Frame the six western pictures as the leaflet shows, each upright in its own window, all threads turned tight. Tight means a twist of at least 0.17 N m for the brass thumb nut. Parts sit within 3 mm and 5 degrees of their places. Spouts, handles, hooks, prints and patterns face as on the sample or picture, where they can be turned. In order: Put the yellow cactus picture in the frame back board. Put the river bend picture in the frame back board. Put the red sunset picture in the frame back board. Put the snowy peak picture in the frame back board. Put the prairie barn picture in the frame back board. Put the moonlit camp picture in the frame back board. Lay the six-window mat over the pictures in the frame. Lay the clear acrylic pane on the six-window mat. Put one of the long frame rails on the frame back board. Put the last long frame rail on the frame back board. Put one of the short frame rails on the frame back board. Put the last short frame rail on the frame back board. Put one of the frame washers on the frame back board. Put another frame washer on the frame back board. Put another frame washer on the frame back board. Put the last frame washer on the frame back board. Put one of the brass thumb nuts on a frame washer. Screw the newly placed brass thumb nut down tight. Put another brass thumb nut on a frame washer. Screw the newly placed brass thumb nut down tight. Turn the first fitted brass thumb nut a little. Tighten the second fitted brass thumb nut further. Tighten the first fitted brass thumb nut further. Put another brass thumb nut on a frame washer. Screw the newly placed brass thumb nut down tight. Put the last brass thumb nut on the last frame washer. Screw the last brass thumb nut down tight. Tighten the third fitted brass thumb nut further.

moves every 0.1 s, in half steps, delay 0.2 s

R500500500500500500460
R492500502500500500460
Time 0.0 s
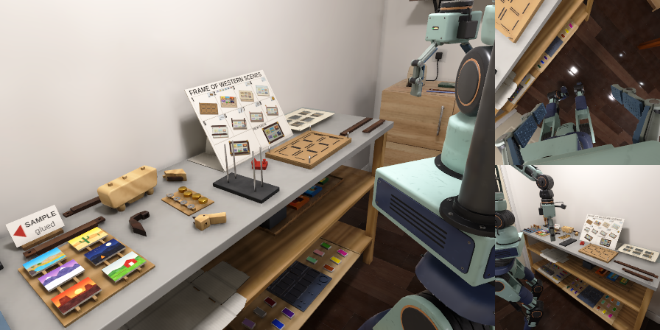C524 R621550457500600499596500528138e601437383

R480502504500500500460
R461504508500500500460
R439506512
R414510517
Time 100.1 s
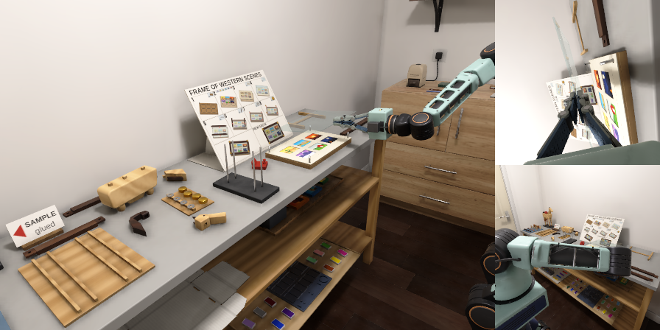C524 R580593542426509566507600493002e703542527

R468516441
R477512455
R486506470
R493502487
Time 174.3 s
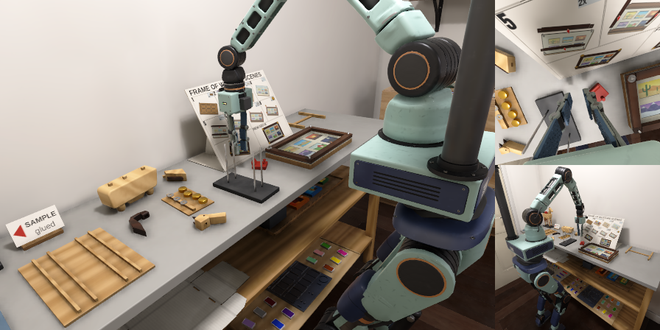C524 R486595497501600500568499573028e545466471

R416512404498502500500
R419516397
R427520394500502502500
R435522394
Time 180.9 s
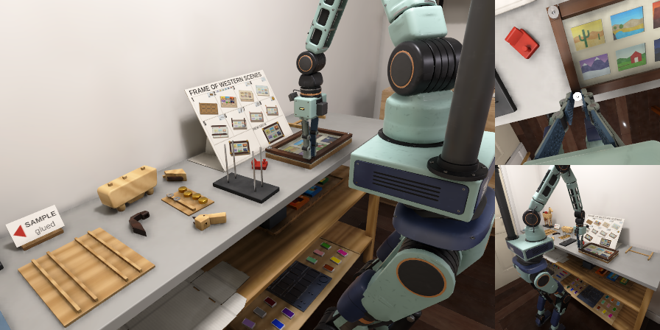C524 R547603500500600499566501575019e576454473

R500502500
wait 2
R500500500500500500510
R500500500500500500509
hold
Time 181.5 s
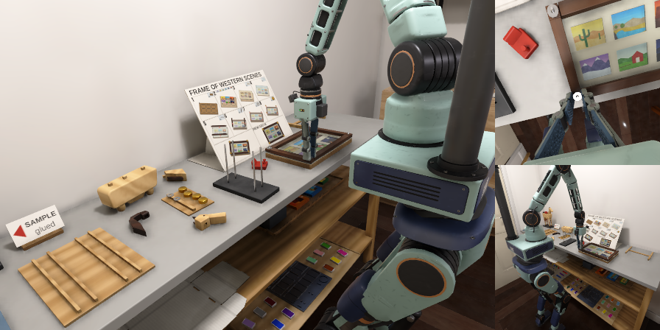C524 R547604500500600499566501575019e575455474

hold
R500500500
R500488500
R496476499
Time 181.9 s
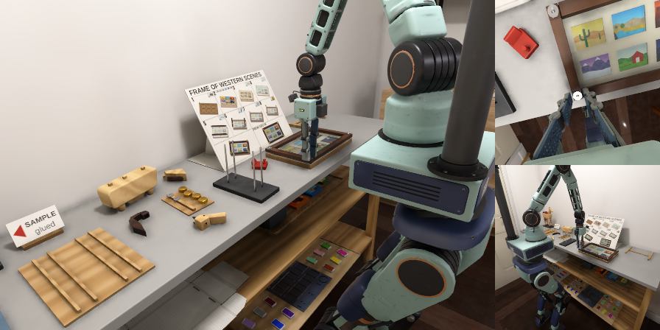C524 R547603500500600499566501575028e575454474

R475470488
R451470477500498500500
R420472464500496500500
R399476452500494500500
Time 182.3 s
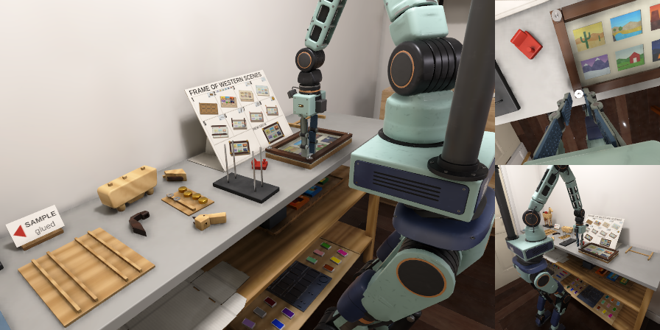C524 R543598498500600499566501575028e575451469

R388482446500492500500
R384484445500492500500
R383488443500494500500
R385492441498494500500e444518492
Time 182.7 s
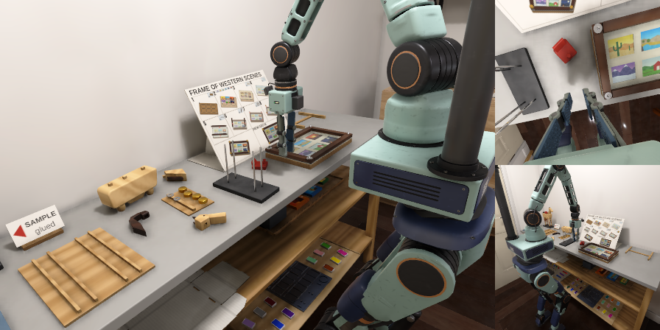C524 R524594489501600500563500578028e566451465

R391498429498494500500e443522491
R401504421500494502500e442520483
R400510413500492502500
R397514420500492502500
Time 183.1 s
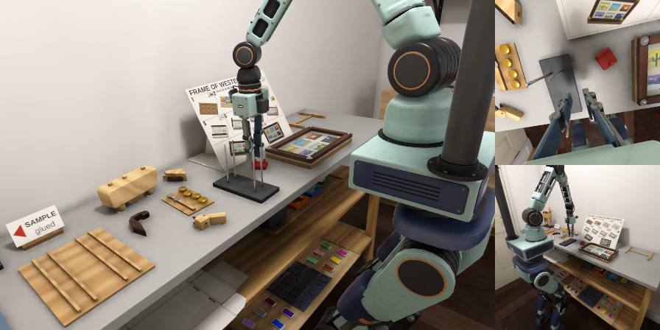C524 R500592476502600499559499581028e553455462

R391520443500494502500
R381526466498494502500
R379532483498494500500
R384532490500494502500
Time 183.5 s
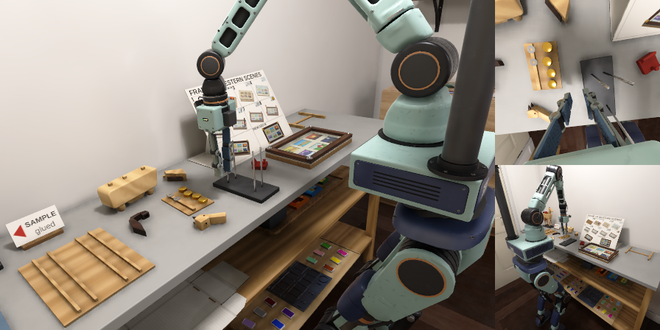C524 R477595460501600500555499584028e537462457

R402528490500494502500
R422524495
R447516500501498504500
R469510500501498504500
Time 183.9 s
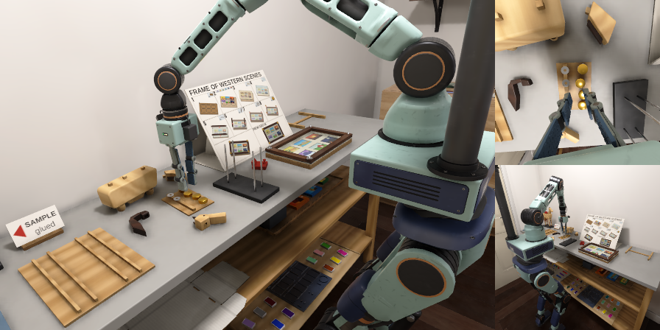C524 R452602456502600500551499586028e521479456

R488504500500498502500
R496502501
hold
R500498500
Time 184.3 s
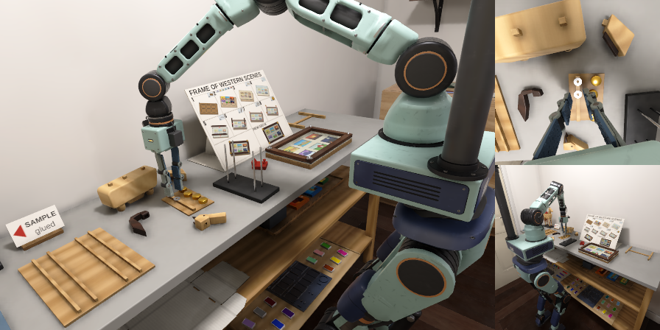C524 R444605456502600500550499587028e516486455

hold
hold
R500512500500500500497
R500522498
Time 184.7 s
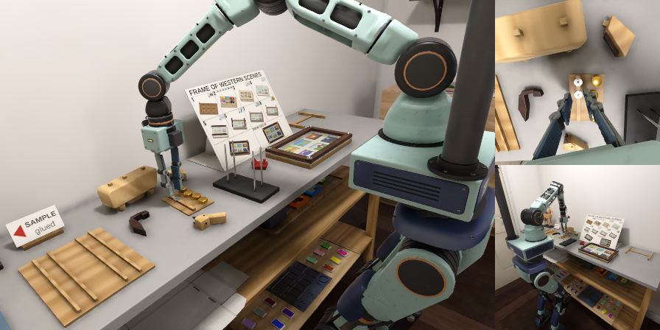C524 R444604456501600500550500587028e517486455

R500528498
R500524498
R500514500
R500504500
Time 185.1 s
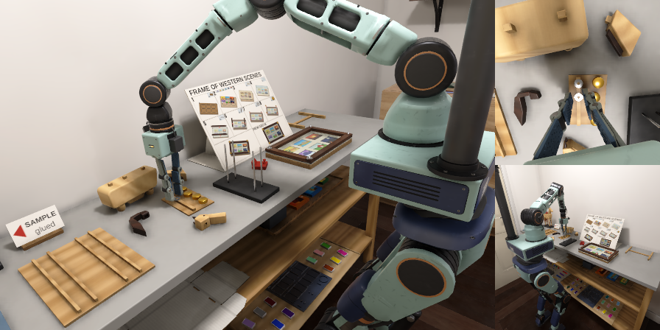C524 R444609456501600500550499587025e515488455

hold
R500500500500500500475
hold
hold
hold
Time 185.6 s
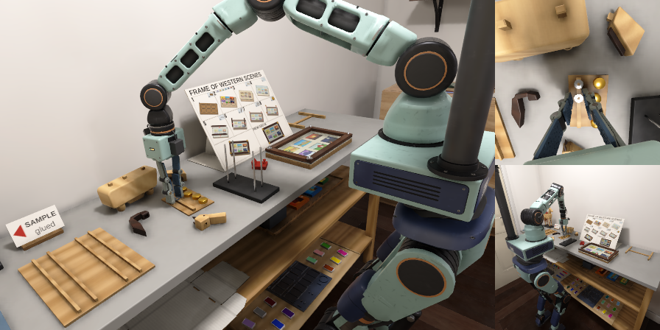C524 R444610456501600500550500587022e515489455

hold
hold
R500488500
R503476504
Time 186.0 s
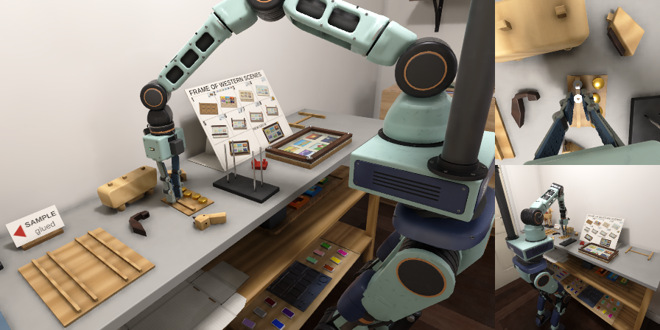C524 R444610456501600500550500587018e515489455

R520472521500498500500
R539476541500494500500
R558478566500490500500e547464546
R572482580498490500500
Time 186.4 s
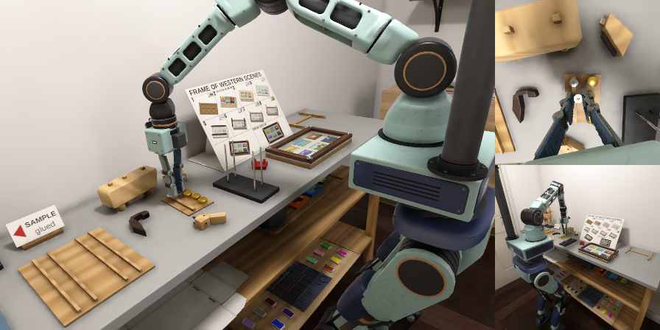C524 R448605460501600500548499588018e519483458

R582484588498490498500
R585482592500488498500
R585484592500488498500
R585486594500488498500
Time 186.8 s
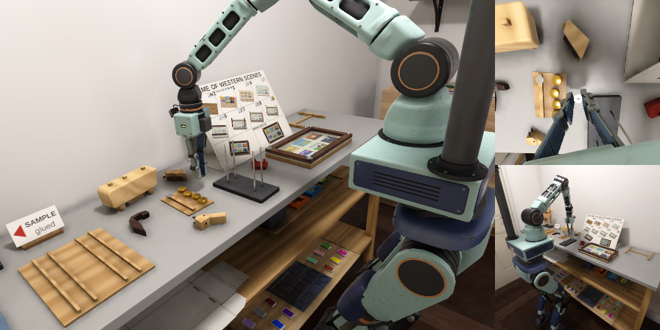C524 R463601476500600499541501591018e529477466

R586488596500486500500
R583490592500486500500
R583490592502488498500e562490539
R587492595502488498500e564496539
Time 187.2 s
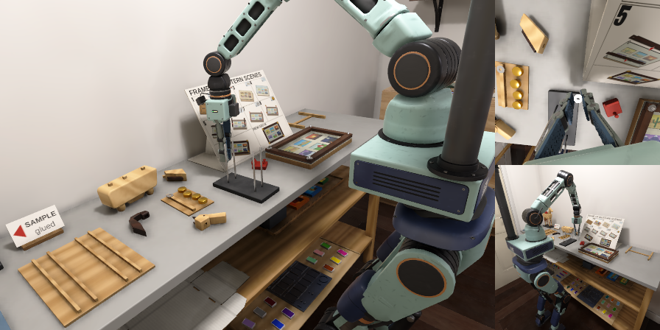C524 R484598499500600499531501595018e547470478

R585496594500488500500e562500537
R585496594500488500500e560504535
R583498592502488500500e557506532
R585500594502488500500
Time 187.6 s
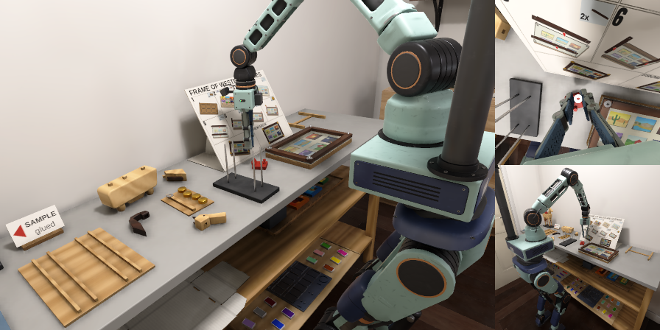C524 R500597517500600499523501597018e558470484

R585500594500488498500
R585500594500488498500
R585502592502488500500
R585504594502488500500
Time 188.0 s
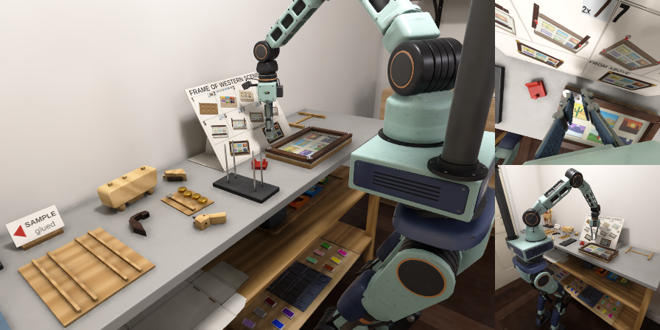C524 R519596538500600498513501599018e570473492

R586504596502488500500
R583506594500488500500e551542531
R582508588502488500500e545548532
R577512585502488500500
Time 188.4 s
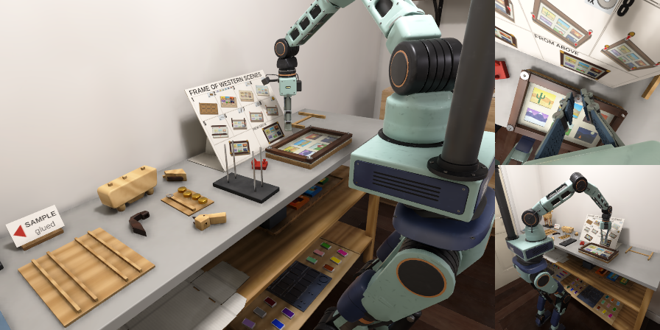C524 R538597558500600499504501600018e581479499

R562512570502490500500
R551510555502494500500
R534508538502496500500
R521504523
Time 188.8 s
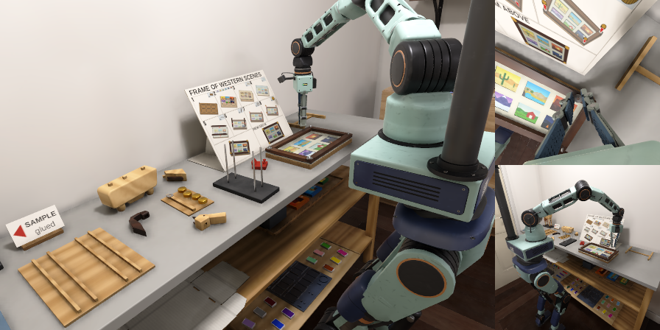C524 R553600575500600498496502600018e589490505

R508502511502498500500
R503500504
hold
hold
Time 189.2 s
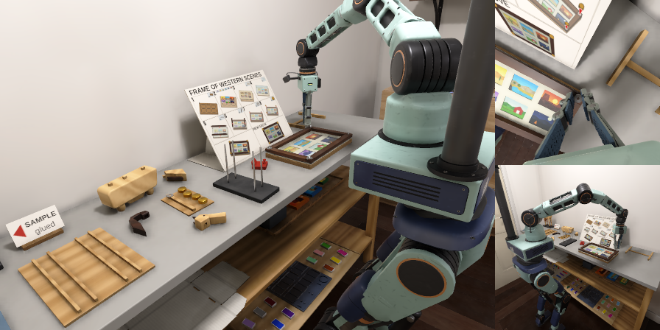C524 R558600579500600499494501600018e591494507

R504502499
R510504500
R513504502
R510504500
R504504501
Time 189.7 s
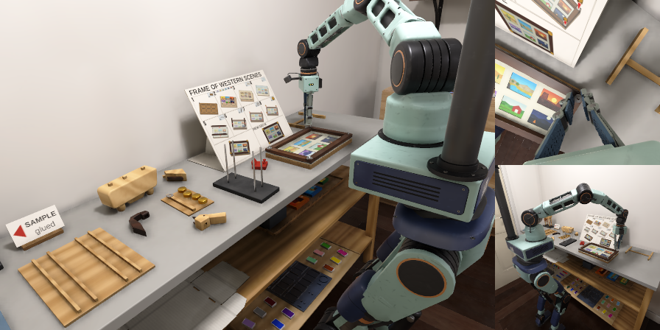C524 R559601580500600499494501600018e592494507

R502504500
R500508500
R500510500
R500510500
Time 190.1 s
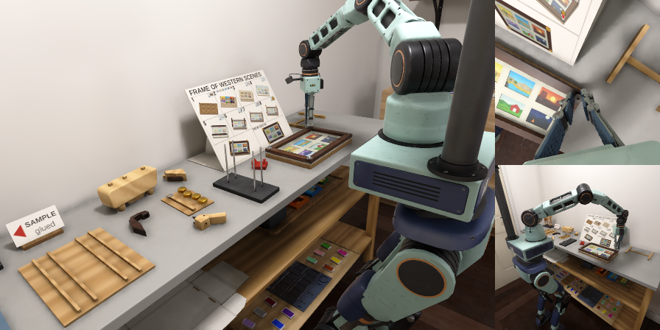C524 R560602580500600499494501600018e592495507

R500508500
hold
hold
hold
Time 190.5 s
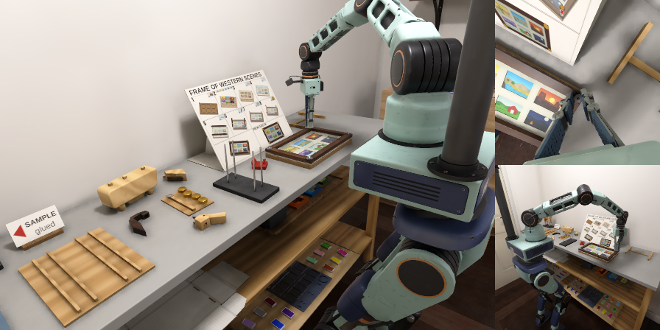C524 R560604580500600499494501600018e592496507

R500500500500500500510
hold
hold
hold
R500494500
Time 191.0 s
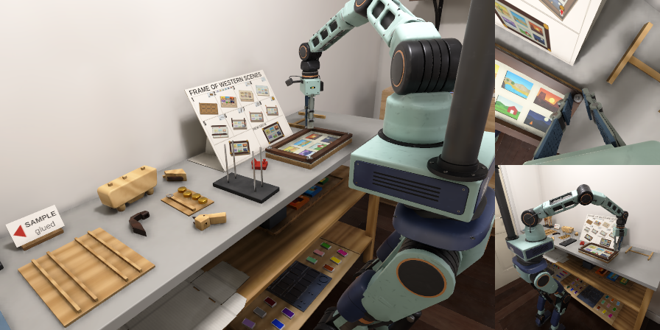C524 R560604580500600499494501600028e592496507

R500484500
R490474490500502500500
R472472473500504500500
R450478451500506500500
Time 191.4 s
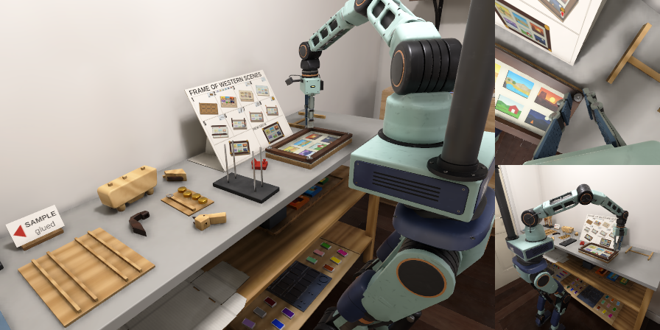C524 R560602580500600499494501600028e592495507

R428486430500510500500
R417490418500512498500
R412492411498512498500e463458475
R409494409498512500500
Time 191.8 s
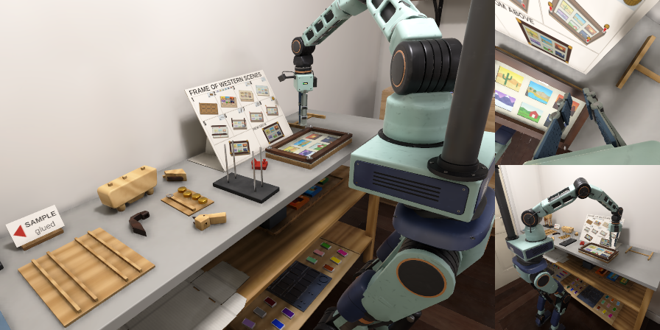C524 R547597567500600500500500600028e586483501

R407494410498512500500
R407494410500512500500
R410496411500512500500
R412498411498512500500
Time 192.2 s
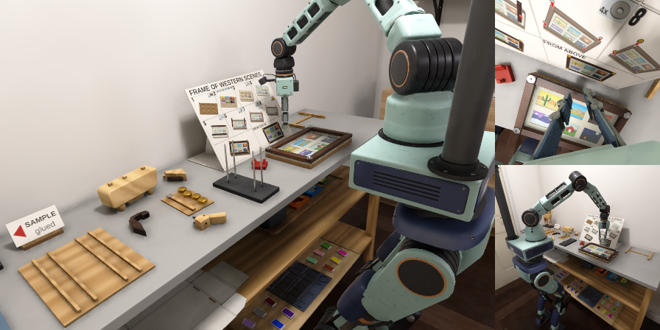C524 R527596548501600500509500600028e575475495

R407498410498512500500
R407500410498514500500
R409502407498514502500e446496472
R409504409500512502500e446500472
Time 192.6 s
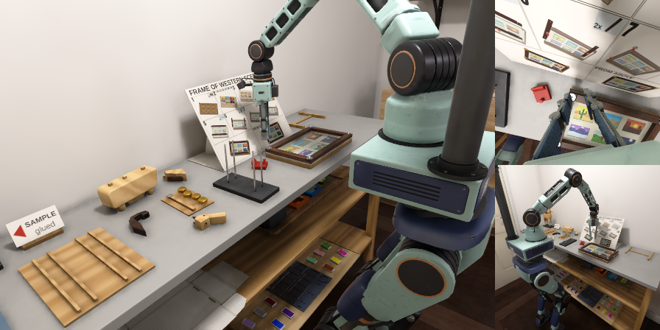C524 R510595531501600500517500598028e566472490

R410506411500512500500
R410506411500512500500
R412508413500512500500
R410510411498512502500
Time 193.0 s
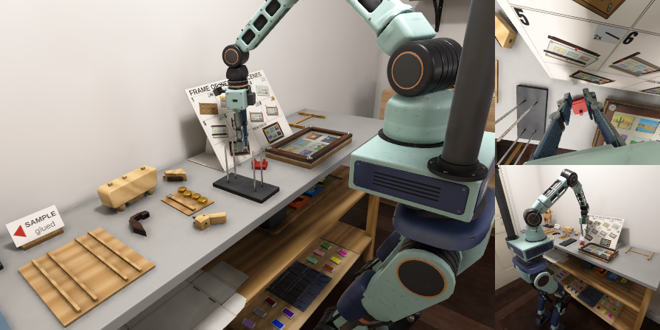C524 R490596511501600500527500596028e552471483

R409512409498512502500
R412512413500512500500
R407514410500512500500
R410518413500512502500
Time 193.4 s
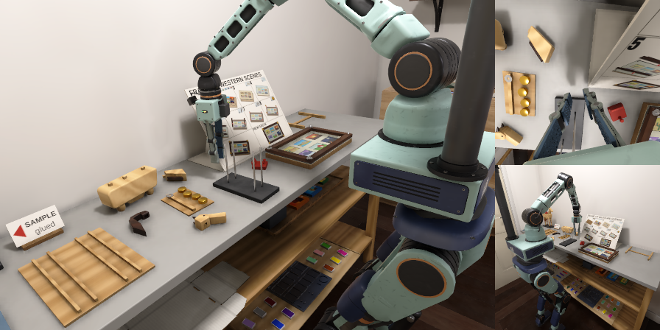C524 R468598489501600500537500593028e534476472

R417518416500512502500e441542460
R424514423500510502500
R437514439500508500500
R455510458500506500500
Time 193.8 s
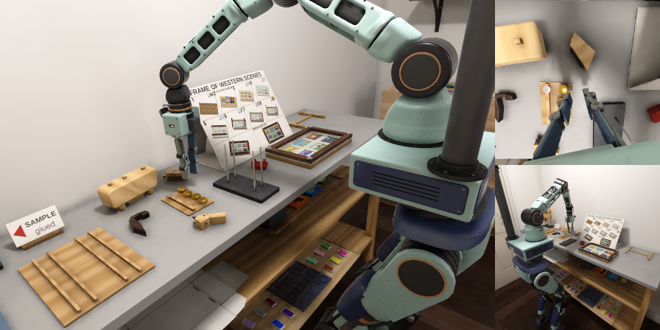C524 R451602472501600500545500589028e523483464

R470506471498504502500
R485502485
R495502493
hold
